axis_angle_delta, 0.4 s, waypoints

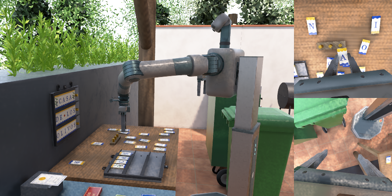R 345 -415 1036, 0 0 -100, 0 100 0, 128. L 585 362 869, 1 0 -100, 50 -86 0, 37. Base. Camera -401 1556 1367, 55 -82 -18, -83 -56 1

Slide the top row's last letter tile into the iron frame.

right position: 0.0 0.0 0.0
left position: -11.5 11.1 -0.2; rotation: -0.02 0.04 -1.00 3.3; gripper: 0.0
base: 0.0 0.0 0.0
